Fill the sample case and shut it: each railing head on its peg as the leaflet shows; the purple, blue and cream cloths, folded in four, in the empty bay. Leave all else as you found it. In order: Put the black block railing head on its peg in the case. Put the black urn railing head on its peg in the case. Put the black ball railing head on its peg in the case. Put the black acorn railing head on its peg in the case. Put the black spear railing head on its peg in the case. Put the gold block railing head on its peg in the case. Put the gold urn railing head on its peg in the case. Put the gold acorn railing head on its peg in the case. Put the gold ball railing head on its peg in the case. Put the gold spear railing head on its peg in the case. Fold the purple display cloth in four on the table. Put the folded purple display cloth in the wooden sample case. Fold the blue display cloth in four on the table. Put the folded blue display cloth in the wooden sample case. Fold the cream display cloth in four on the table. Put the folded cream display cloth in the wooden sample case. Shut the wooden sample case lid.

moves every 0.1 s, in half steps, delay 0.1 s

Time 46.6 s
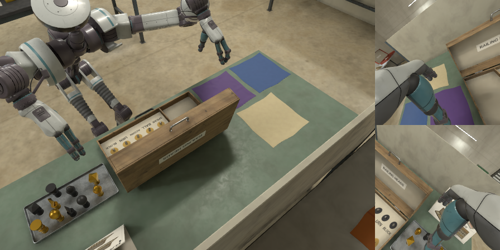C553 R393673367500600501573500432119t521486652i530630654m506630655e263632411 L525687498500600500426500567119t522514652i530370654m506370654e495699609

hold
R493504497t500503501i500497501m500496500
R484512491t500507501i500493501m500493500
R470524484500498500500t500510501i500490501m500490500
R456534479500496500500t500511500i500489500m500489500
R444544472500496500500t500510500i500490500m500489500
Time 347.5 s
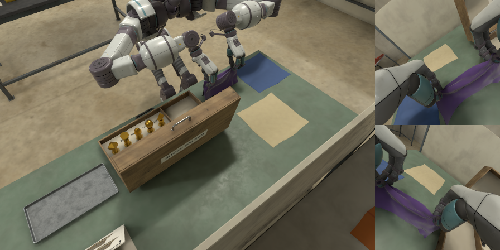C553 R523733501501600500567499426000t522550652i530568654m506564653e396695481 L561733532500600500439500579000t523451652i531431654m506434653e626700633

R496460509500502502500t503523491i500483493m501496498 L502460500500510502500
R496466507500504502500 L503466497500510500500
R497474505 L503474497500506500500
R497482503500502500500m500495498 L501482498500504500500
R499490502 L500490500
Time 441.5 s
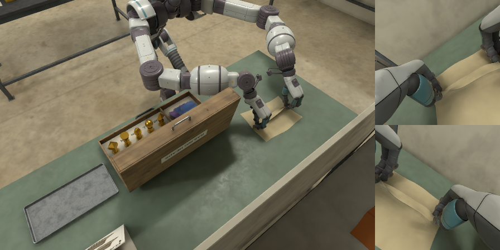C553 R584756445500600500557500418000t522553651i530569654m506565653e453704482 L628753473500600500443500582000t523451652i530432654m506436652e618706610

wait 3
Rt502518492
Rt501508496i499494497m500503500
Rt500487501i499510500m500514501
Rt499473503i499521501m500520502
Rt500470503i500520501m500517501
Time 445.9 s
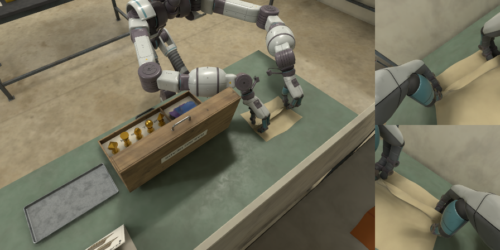C553 R584758444504600493556492418032t521531654i530583655m505583655e450706482 L628753473500600500443500582000t523450652i530432654m506436652e618707610

R503508495500500500500t500503499i500499500m500499500
R503510493t501508498i500495499m500497499
R503508493500500500500t502517495i500490497m500494498
R503508495t502523493i500485495m501492497
R503506495500500500500t502519494
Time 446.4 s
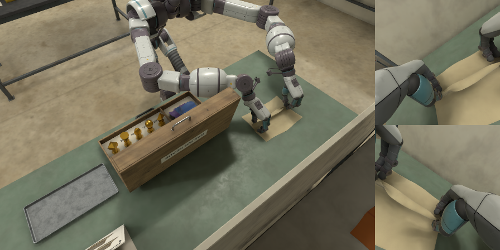C553 R585759443504600494557493418013t522543651i530574653m506577653e451707482 L628753473500600500443500582000t523450652i530432654m506436652e618707610

R501500498t501508498i500495499m500497499
Rt500499501i500500501m500501501
Rt500497502i500500501
Rt500495502i500501501m500501501
Rt499495502i500502501m500500501
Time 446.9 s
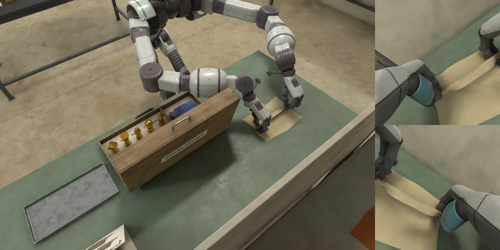C553 R585760443504600494557493418003t522549650i530570652m506574653e452707482 L628753473500600500443500582000t523450652i530432654m506436652e618707610

Rt499495502
Rt499495502i500502501
Rt499495502m500500501
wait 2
R500502500m500499500
R500500500t500502499i500496499m500497499
Rt501511496i500491497m500495498
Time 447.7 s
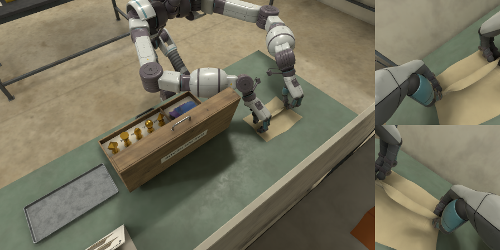C553 R585759443504600494556493418009t522544652i530573654m506574654e452707482 L628753473500600500443500582000t523450652i530432654m506436652e618707610

Rt502520493i500486495m500492497
Rt502519493i500488495
Ri499489496
Ri499488496m500496499
Rt502517494
Ri500487495
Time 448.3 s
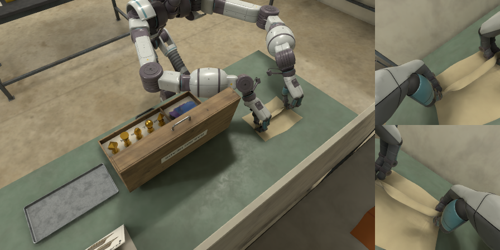C553 R585759443504600494557493418000t522550651i530569653m506567652e452707482 L628753473500600500443500582000t523450652i530432654m506436652e618707610

Rt502518493i499486495m500496498
Rt502518493m500495498
hold
Ri500485494
Rt503519492
Rm501495498
R500498500 L500498500
R500494500 L500496500
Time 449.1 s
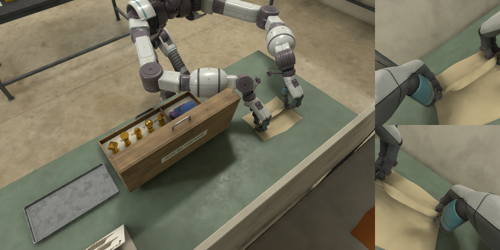C553 R585759443504600494557493418000t522550651i530568654m506566652e452707482 L628753473500600500443500582000t523450652i530432654m506436652e618707610

R500488500502500501500 L500492500
R500482500 L500488500
R502478501502500501500e506482501 L500486500
R502478501502500501500 L500484500
R502478501503500503500 L500482500
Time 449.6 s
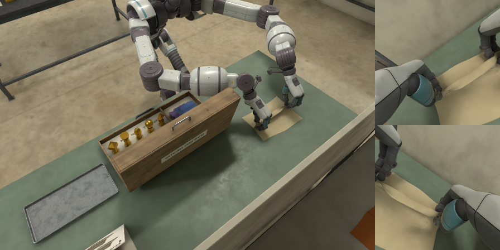C553 R585756443503600496557494418000t522550651i530568654m506566653e453704482 L628751473500600500443500582000t523450652i530432654m506436652e618706610

R500478502 L500482500
R502476501502498501500 L500482500
R502476500502498501500 L500482500
R502480500502500501500 L500484500
R500484500502500501500 L500490500
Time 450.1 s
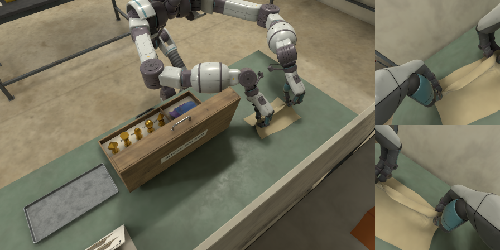C553 R585749443501600498557497418000t522550651i530568654m506566653e454701483 L628746473500600500443500582000t523450652i530432654m506436652e618704610

R500490500502500501500 L500494500
R500492500 L500496500
hold
hold
L500500500
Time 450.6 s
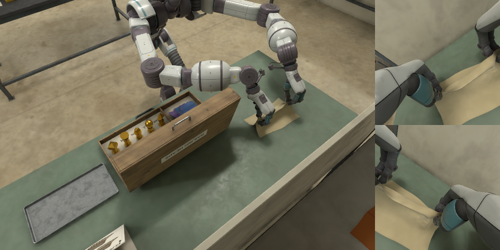C553 R585747443500600499557499418000t522550651i530568654m506566653e455700483 L628744473500600500443500582000t523450652i530432654m506436652e618703609

hold
R500498500 L500498500
R500492500 L500492500e500490502
R500484500 L498484500500498500500e500486500
R499472502 L499472502e500484500
R497464505 L497462503e500482500
R497454505500498500500 L497450505e500480502
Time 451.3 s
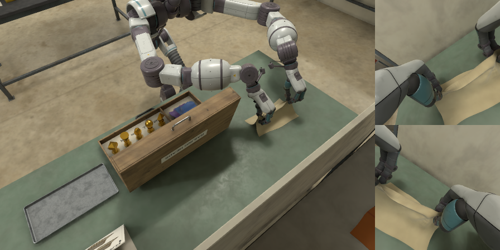C553 R585743444500600499557499418000t522550651i530568654m506566653e455698483 L628741473500600500442500582000t523450652i530432654m506436652e618701609

R497450505 L497448505e500476500
R494448510 L496448509500498500500e501476504
R490452517 L491448512e502476510
R483458524 L485454522e506478515
R479466532500498502500 L478462530
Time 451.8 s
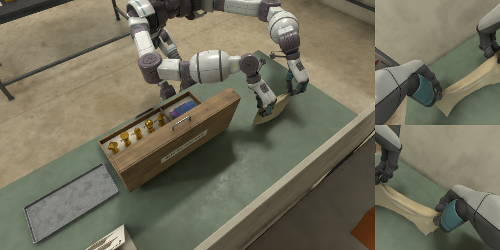C553 R584730446501600499558499419000t522550651i530568654m506566653e454692483 L627727475500600499442501581000t523450652i530432654m506436652e618695610

R474474537 L474470537
R470484540e468490493 L472480539
R471490542e466490494 L471488542e514494532
R471492544e466494496 L469492544e514492534
R469490544e472494494 L469490544e510490535
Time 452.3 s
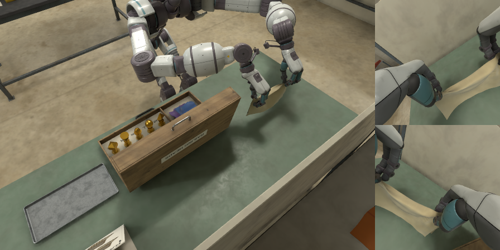C553 R577724456500600499559499419000t522550651i530568654m506566653e446689481 L620721485501600499442501581000t523450652i530432654m506436652e621692618

R469494544e472498496 L470494546
R469498544e470496497 L469496544
R469500544 L469498544
R469500542 L467500545
R469504544 L469502544
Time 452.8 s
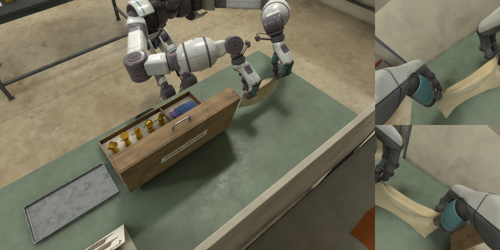C553 R568723468500600499559499419000t522550651i530568654m506566653e438687480 L611719497501600499442501581000t523450652i530432654m506436652e624691628

R471504544502500500500 L469502544
R471504542e473496498 L471504544
R474504537 L472504537
R478504530 L477504532
R485504524 L483504523
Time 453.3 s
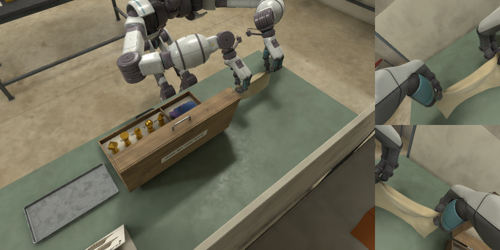C553 R560724479501600499559499419000t522550651i530568654m506566653e431688479 L603720508501600499442501581000t523450652i530432654m506436652e626692636

R489502515 L491504514e503496512
L496500507e502494508
R498500500 Le500498502
R500500500 L500500500
hold
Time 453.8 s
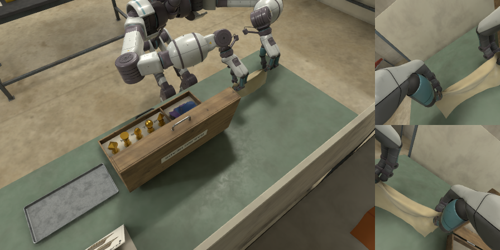C553 R557724482501600499559499419000t522550651i530568654m506566653e429688479 L600720512500600499442501581000t523450652i530432654m506436652e627692638

hold
hold
hold
hold
hold
